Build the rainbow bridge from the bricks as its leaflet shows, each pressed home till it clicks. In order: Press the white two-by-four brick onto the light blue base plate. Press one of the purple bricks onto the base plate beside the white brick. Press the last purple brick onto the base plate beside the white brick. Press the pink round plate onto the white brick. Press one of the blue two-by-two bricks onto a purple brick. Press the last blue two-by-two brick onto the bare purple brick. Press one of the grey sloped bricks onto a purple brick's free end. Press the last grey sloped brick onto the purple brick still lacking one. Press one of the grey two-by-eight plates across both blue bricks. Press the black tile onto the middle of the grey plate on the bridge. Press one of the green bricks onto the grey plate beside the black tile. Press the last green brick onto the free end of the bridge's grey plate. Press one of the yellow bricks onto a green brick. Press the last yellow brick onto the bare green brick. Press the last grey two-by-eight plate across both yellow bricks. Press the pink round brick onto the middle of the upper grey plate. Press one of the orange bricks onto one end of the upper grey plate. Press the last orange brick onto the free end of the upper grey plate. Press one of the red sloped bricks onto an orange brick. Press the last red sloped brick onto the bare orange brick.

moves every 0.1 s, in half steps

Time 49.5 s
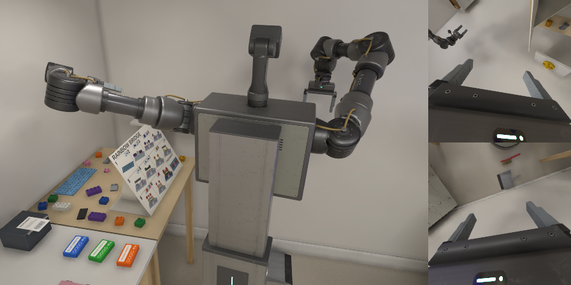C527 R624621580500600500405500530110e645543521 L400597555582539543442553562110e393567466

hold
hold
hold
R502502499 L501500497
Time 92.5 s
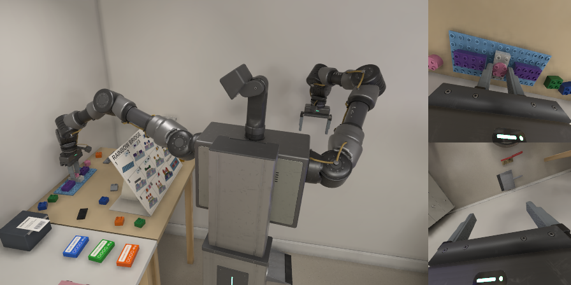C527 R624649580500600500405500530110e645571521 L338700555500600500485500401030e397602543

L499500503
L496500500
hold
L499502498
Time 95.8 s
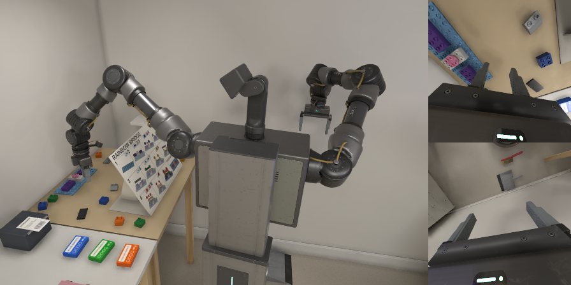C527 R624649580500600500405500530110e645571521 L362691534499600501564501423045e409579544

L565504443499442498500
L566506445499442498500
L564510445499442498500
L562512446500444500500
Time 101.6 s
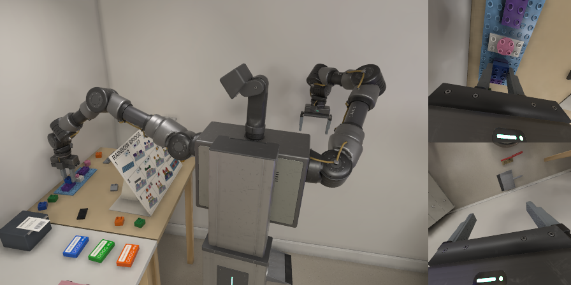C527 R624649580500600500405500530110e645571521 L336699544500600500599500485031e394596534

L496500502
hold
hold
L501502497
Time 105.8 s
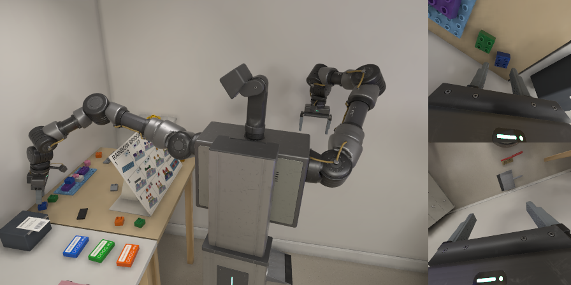C527 R624649580500600500405500530110e645571521 L322697505480598494531500405047e390604530

hold
hold
L503510497
L507520495
L507528495
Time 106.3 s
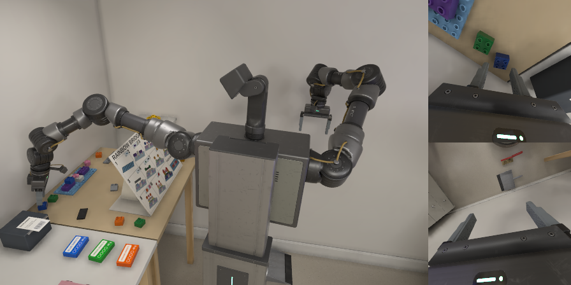C527 R624649580500600500405500530110e645571521 L322699505480598494531500405047e390605530

L502528499
L500526500
L499522498
L500518500
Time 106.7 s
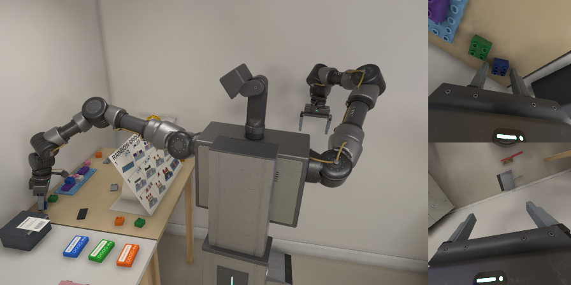C527 R624649580500600500405500530110e645571521 L322704504480598494531500405047e389608529

L500512500
L500506500
hold
hold
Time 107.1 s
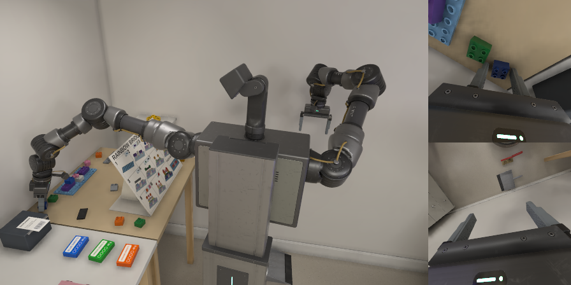C527 R624649580500600500405500530110e645571521 L322706505480598494531500405047e389609529

hold
L502500499500498500460
L502500499500498500460
L500500500500500500460
L500500500500500500466
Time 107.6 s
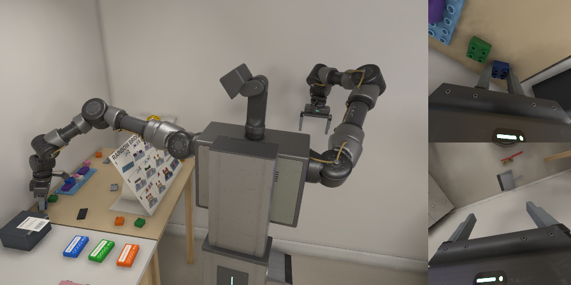C527 R624649580500600500405500530110e645571521 L322706504480598494532500405031e389609529

hold
hold
L500488500
L500468500
L503450512500492500500
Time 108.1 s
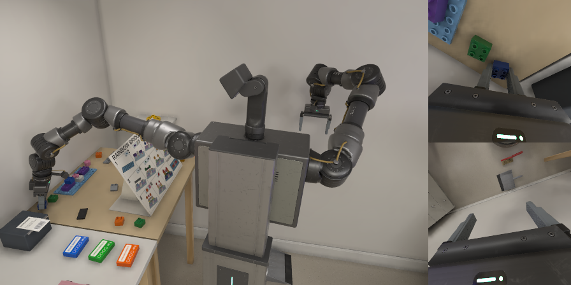C527 R624649580500600500405500530110e645571521 L322704504480598494532500405031e389608530

L509440533500476500500
L518448564500460500500
L525462591500450500500
L529478611499446498500
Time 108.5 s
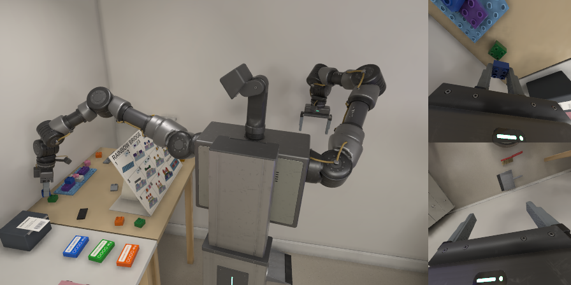C527 R624649580500600500405500530110e645571521 L325694515482598489553500415031e394598536

L531486617499446498500
L529488618500446500500
L531490617500446500500
L531490617500446500500
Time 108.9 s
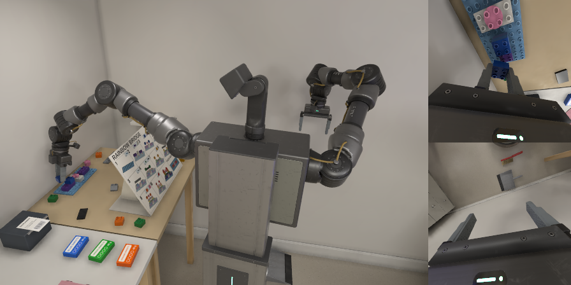C527 R624649580500600500405500530110e645571521 L331692538488598483580500440031e400593544

L531494617502444499500
L528498610502448499500
L525504598502454499500
L520512574500464500500
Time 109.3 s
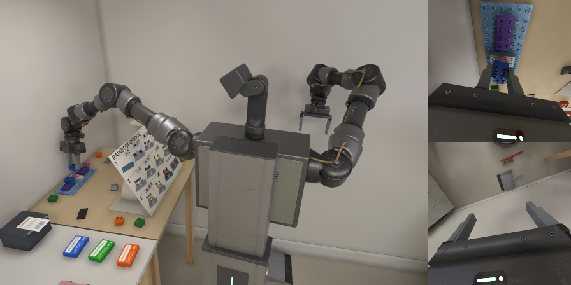C527 R624649580500600500405500530110e645571521 L337691560495598480596500472031e402597548

L514520550500472500500
L509520527500482500500
L503512512
hold
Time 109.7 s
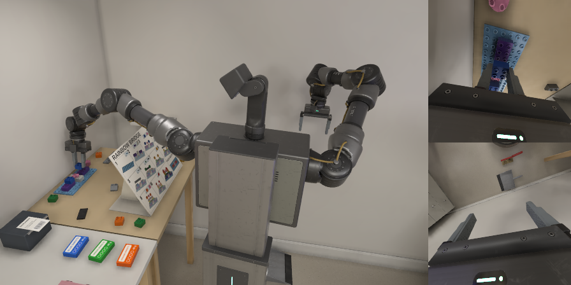C527 R624649580500600500405500530110e645571521 L339695567497598479599500485031e402602550

hold
hold
L503504501
L503508501
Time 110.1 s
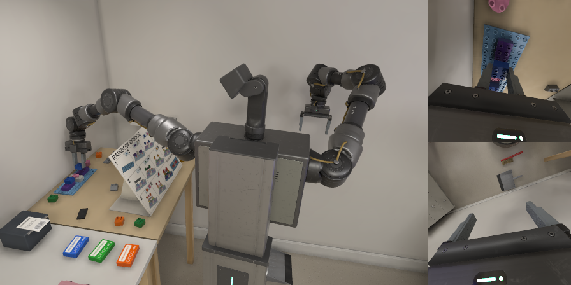C527 R624649580500600500405500530110e645571521 L339695567497598479599500485031e401602550

L501514502
L500516500
L500516500
L498512501
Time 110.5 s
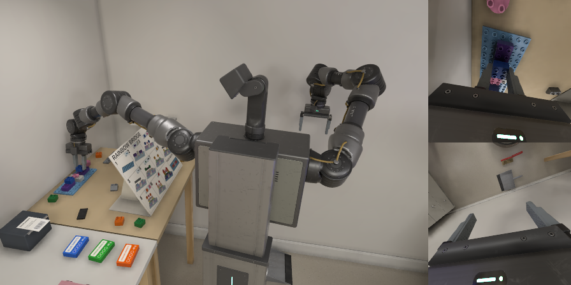C527 R624649580500600500405500530110e645571521 L339698567497598479599500485031e401604551

L497506499
L499502498
L503500497
L506500500
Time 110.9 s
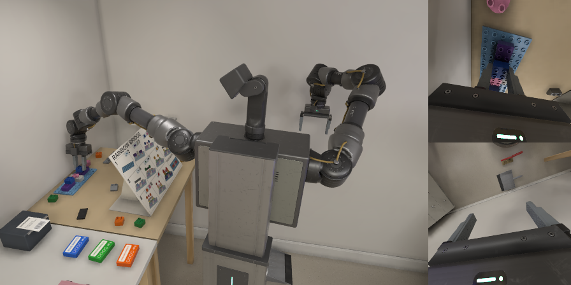C527 R624649580500600500405500530110e645571521 L339699567497598479599500485031e401605551

L503500503
L500500504
L496500502
L495500498
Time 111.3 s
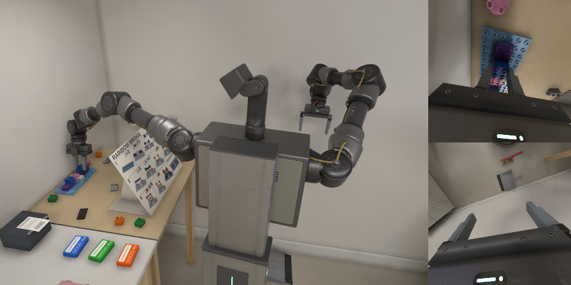C527 R624649580500600500405500530110e645571521 L339699568497598479599500485031e401605551

L499500498
L501502497
L504508498
L501514497
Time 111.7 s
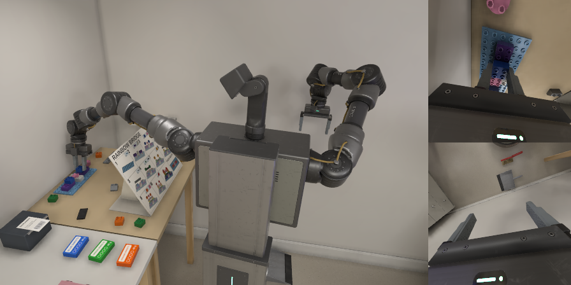C527 R624649580500600500405500530110e645571521 L339699568497598479599500485031e401605551

L501520497
L501524497502500499500
L501520497
hold
L501514497
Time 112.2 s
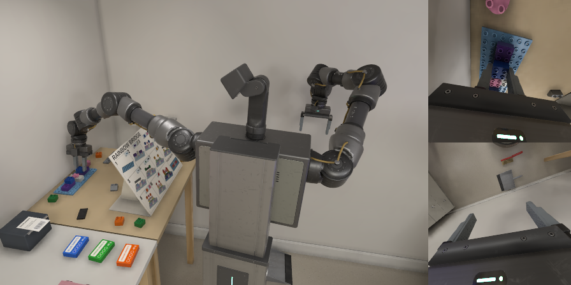C527 R625649580500600500405500530110e645571521 L339700567496598480599501485031e401606551

L499506498
L500504500
L500502500499500498500
hold
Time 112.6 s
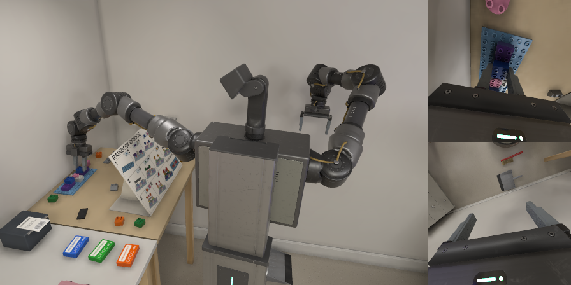C527 R624649580500600500405500530110e645571521 L339700567497598479599500485031e401605551

hold
hold
L500500500500500500517
hold
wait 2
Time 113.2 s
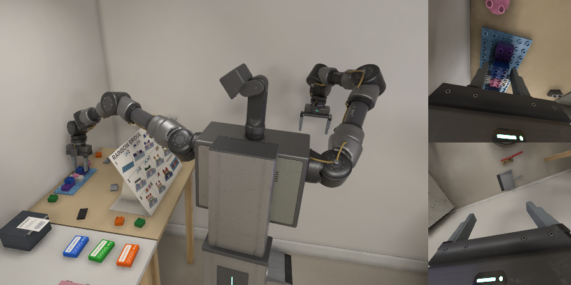C527 R624649580500600500405500530110e645571521 L339700568497598480599500485048e401605551

L502500499
hold
L500488500
L500466500
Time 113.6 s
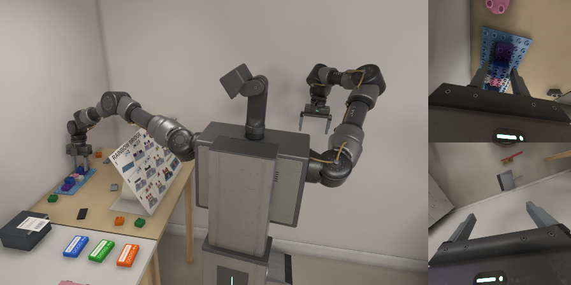C527 R624649580500600500405500530110e645571521 L339699567497598480599500485048e401605551

L512450493502496499500
L537444480506492500500
L565456464509488501500
L590476452511486500500e545398488
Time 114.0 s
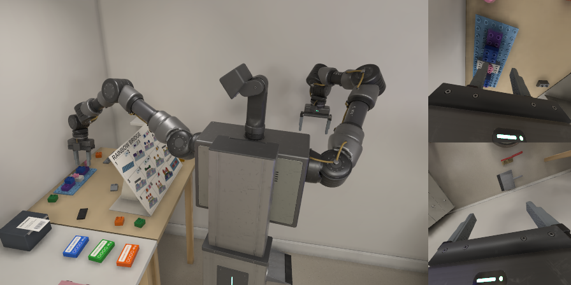C527 R624649580500600500405500530110e645571521 L347690563498599484600501491048e405591549

L606494441511484500500e547408487
L611506439513482499500e543420482
L613512438513482499500
L613514438512482497500
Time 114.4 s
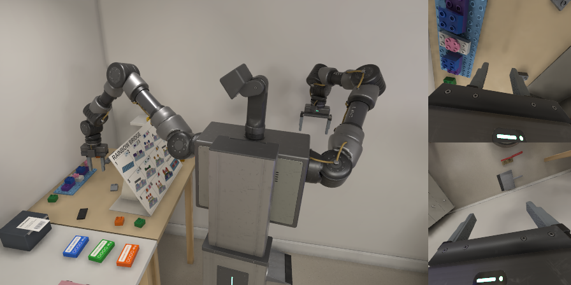C527 R624649580500600500405500530110e645571521 L369691551499600493600502502048e413574546

L606516441510484498500
L592520449510486498500
L571526462508490499500
L547530476506492500500
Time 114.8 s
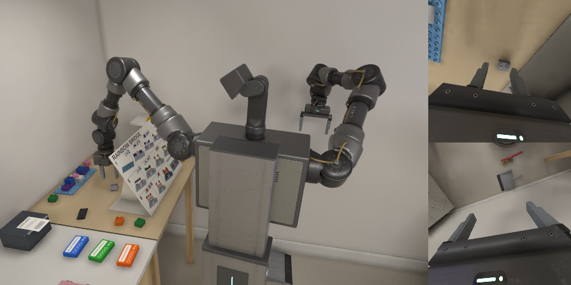C527 R624649580500600500405500530110e645571521 L386695542499600499599501511048e415568541

L525526487
L511514495
hold
hold
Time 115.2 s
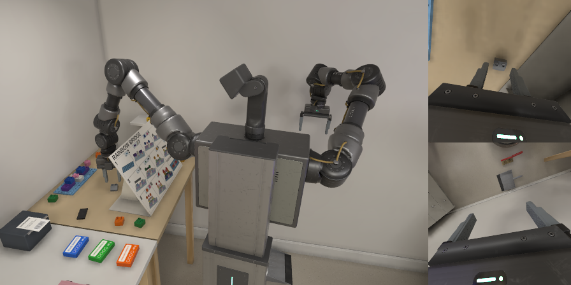C527 R624649580500600500405500530110e645571521 L388697541500600500599500512048e414569540

hold
L499516498
L501532497500498500500e483528511
L501540497
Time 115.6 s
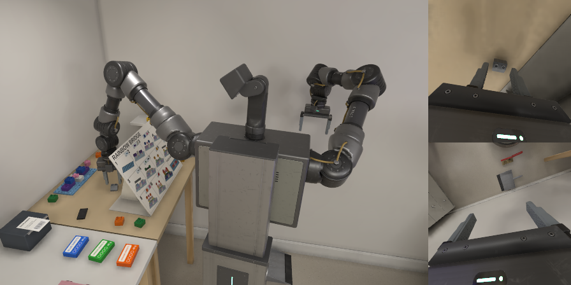C527 R624649580500600500405500530110e645571521 L388701541500600500599500513048e412572541

L499538498
L502528499
L501518497
hold
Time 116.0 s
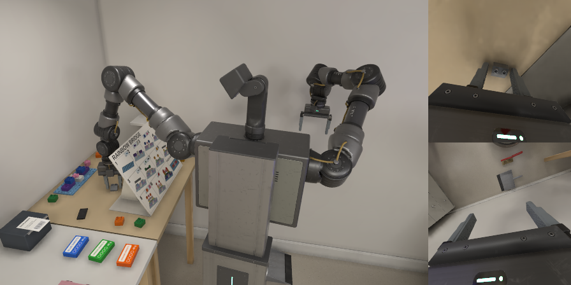C527 R624649580500600500405500530110e645571521 L388706541500600500599500513048e409576542

hold
hold
L500500500499500498460
L502500499499500498460
L502500499500500500460
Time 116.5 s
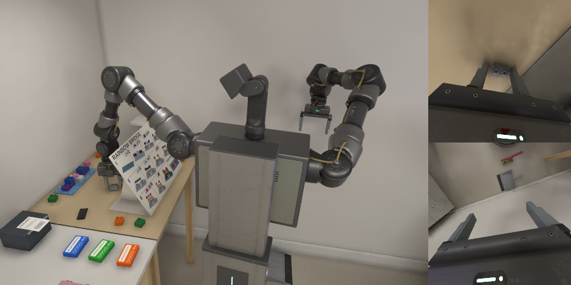C527 R624649580500600500405500530110e645571521 L388707541500600500599500513044e409577542

L500500500500500500460
L500500500500500500469
hold
L500496500
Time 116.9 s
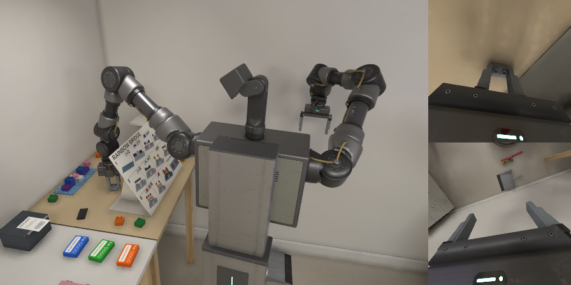C527 R624649580500600500405500530110e645571521 L388707541500600500599500513031e409577542

L500478500
L500458500500496500500
L497452503500480500500
L492458506500460500500
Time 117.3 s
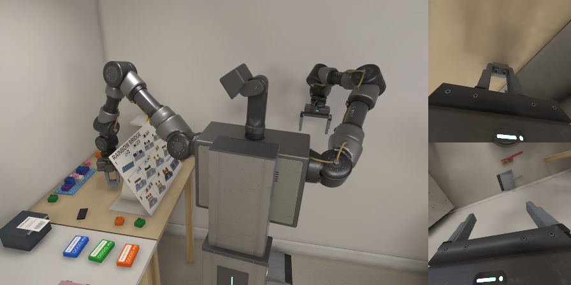C527 R624649580500600500405500530110e645571521 L388699541500600500598500522031e412572541

L479466513500446500500e513480490
L470474521500438500500
L463480526500436500500
L462484529500436500500
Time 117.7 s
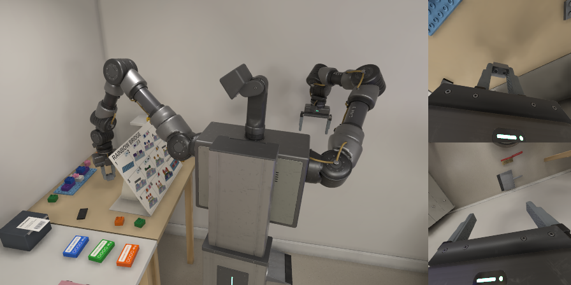C527 R624649580500600500405500530110e645571521 L382694545500600500580500559031e413569539

L459488528500436500500
L459490528500436500500
L459490528501436502500
L459492528501434502500e486512493
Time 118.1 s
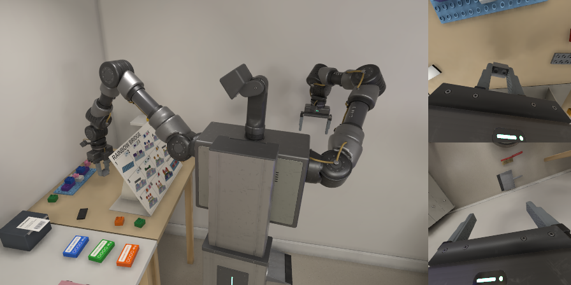C527 R624649580500600500405500530110e645571521 L374692551500600500547500588031e410570536

L460492529500434500500
L460492529500436500500
L460492529500436500500
L459494528500436500500
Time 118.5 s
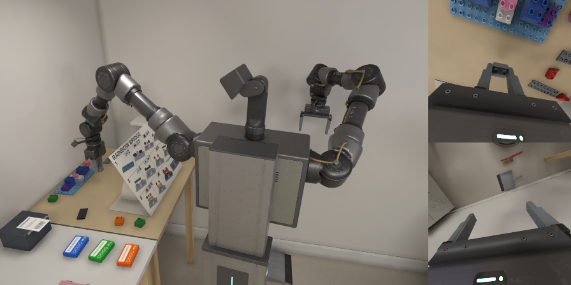C527 R624649580500600500405500530110e645571521 L366691557500600500505500600031e407573534

L458492528500436500500
L459494528501436502500
L460492529501436502500
L460494529500434500500
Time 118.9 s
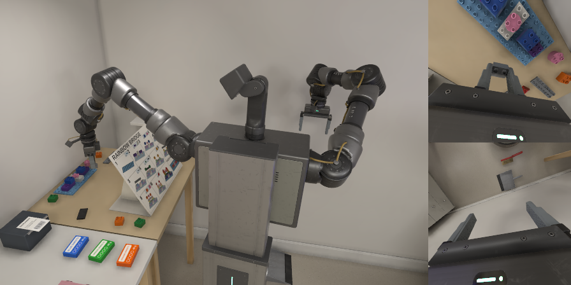C527 R624649580500600500405500530110e645571521 L358689562500600500461500592031e403578532

L458494528500436500500
L459496528500436500500
L460496529500436500500
L460496529500436500500
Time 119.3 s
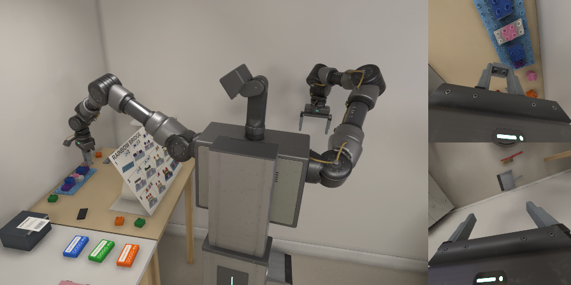C527 R624649580500600500405500530110e645571521 L350689568500600500426500567031e399585532

L458498530501434502500
L459502528501436502500
L464508523500444500500
L472512520500452500500
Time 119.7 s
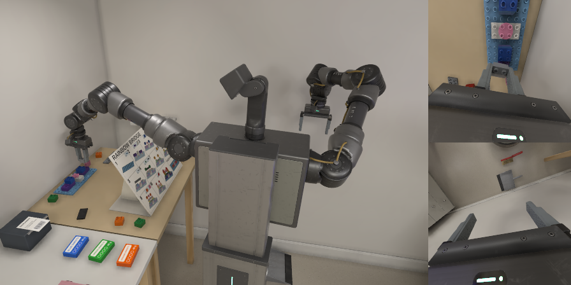C527 R624649580500600500405500530110e645571521 L342689573500600500405500531031e396594536

L482514514500464500500
L490512506501474502500
L496508502501486502500
hold
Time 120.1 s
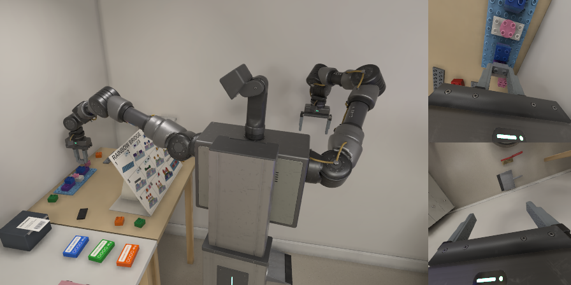C527 R624649580500600500405500530110e645571521 L340692575499600500401499515031e395599537

hold
L500500500499500498500
hold
hold
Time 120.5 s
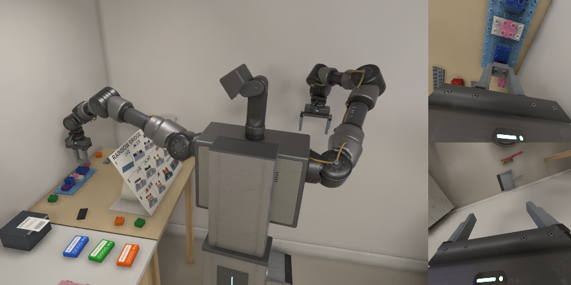C527 R624649580500600500405500530110e645571521 L340692575500600500401500515031e395600538

hold
L503506501
L503516503
L502522504
L499524503
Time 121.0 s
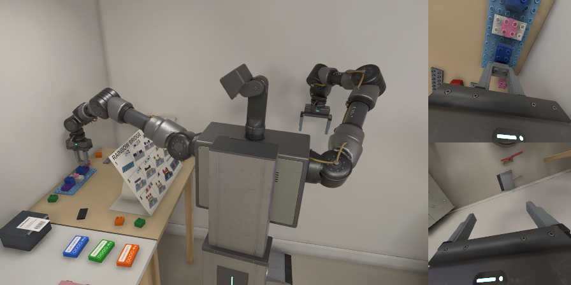C527 R624649580500600500405500530110e645571521 L340694575500600500401500515031e395602538

L500522500
L500520500
L502516499
L499510498
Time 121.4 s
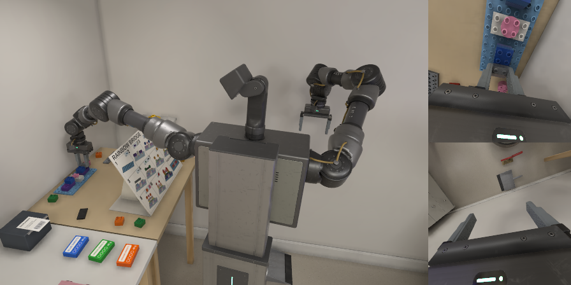C527 R624649580500600500405500530110e645571521 L340698575500600500401500515031e394604539

L497506499
hold
L499500498
L503500497
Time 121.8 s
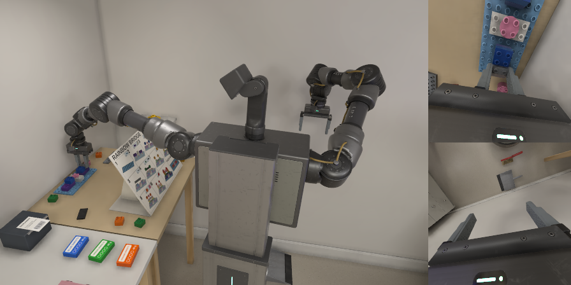C527 R624649580500600500405500530110e645571521 L340699575500600500401500515031e394605539

hold
L504500500
L502500504
L499500503
